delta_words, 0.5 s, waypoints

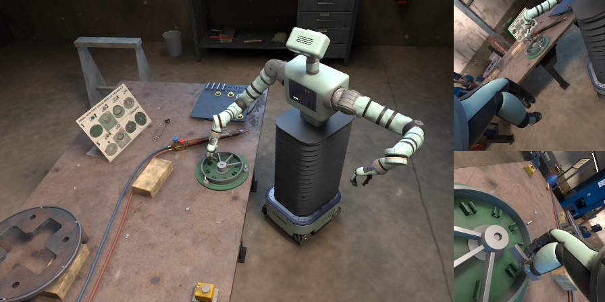R -169 1284 1387, -13 99 6, -45 -1 -90, 3, tips 13 30 104, 18 47 105, 3 46 106. L 491 1119 997, 0 100 0, 98 0 -21, 19, tips 13 -24 104, 18 -56 106, 3 -55 105. Base. Camera 1361, -4 67 74, 100 7 0

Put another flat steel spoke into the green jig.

R right 6 down 14 near 4 tipaway 2 tipleft 2 close 3t500511496i500494498m500495497 L right 0 tipaway 0 open 1t500501500m500500500 B500500500
